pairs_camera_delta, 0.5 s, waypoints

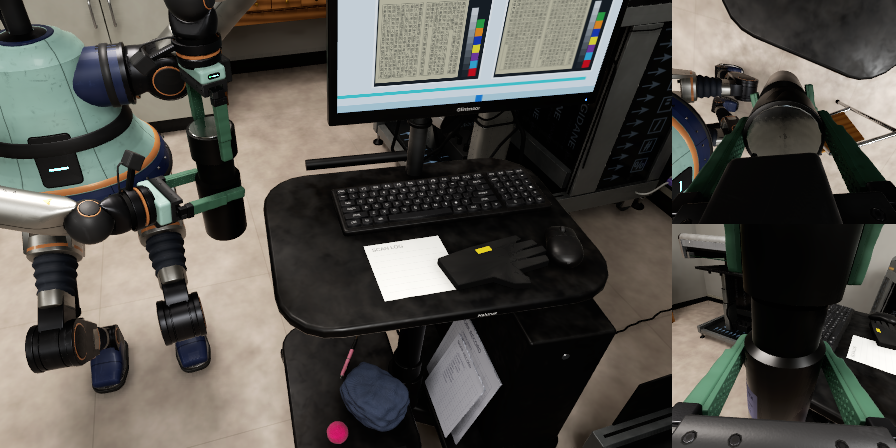R -195 -74 904, 74 -31 59, 66 50 -57, 75. L -199 -135 844, -1 76 65, 61 52 -60, 75. Camera 1409, 1 -76 -65

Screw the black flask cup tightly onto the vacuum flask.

R: position x=+0 y=-1 z=+0 rotation rx=+0.0 ry=+0.0 rz=-0.1 grip=-10 | L: position x=-1 y=+7 z=+5 rotation rx=+0.0 ry=-0.7 rz=-0.4 grip=-10
